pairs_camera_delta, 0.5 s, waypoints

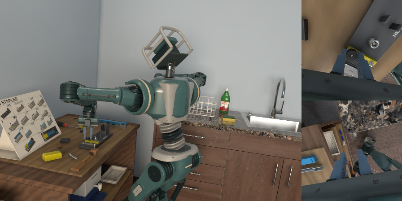R 40 37 1917, -9 98 19, 97 13 -19, 25. L -363 211 1513, -8 98 19, 99 6 10, 24. Base. Camera 577, 9 -98 -19

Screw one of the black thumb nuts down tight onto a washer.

R: position x=+0 y=+0 z=+0 | L: position x=+0 y=+0 z=+0 rotation rx=+1.0 ry=-15.0 rz=-2.5 grip=+15 | base forward=+0 left=+0 turn_left=+0.0
